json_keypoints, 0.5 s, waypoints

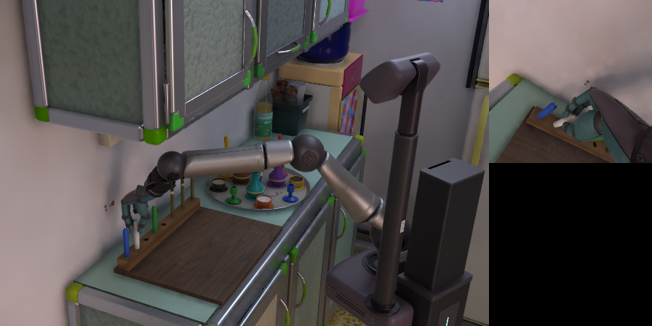R 472 580 113, 0 0 -100, 91 42 0, 6, tips 15 35 124, 24 56 125, 6 56 125, -10 40 59, -21 40 53. Base. Camera -867 1236 976, 72 -55 -41, -60 -80 3
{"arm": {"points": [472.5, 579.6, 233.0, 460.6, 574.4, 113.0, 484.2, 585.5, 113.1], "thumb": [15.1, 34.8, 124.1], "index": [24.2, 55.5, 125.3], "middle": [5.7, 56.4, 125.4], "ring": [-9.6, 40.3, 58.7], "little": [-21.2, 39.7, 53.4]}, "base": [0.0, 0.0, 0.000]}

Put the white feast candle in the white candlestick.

{"arm": {"points": [472.7, 579.1, 268.0, 463.6, 575.2, 148.0, 481.7, 583.7, 148.0], "thumb": [16.1, 46.9, 119.9], "index": [22.7, 49.8, 123.3], "middle": [5.7, 50.4, 122.4], "ring": [-10.6, 41.9, 56.7], "little": [-21.4, 41.2, 51.6]}}
